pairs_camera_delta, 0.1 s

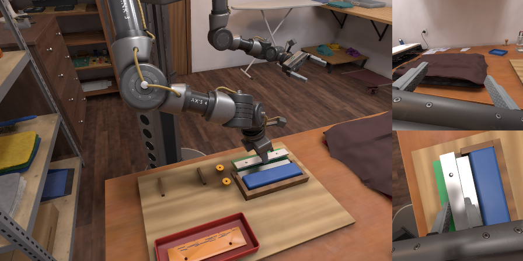R 228 89 749, 39 65 65, 31 58 -76, 27. L 499 -251 922, 59 57 -58, -77 62 -17, 110. Base. Camera 1364, 0 -77 -64

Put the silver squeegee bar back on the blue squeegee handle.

R: position x=+1 y=+5 z=+4 rotation rx=+0.7 ry=-1.3 rz=+1.5 grip=-11 | base forward=+0 left=+0 turn_left=+0.0
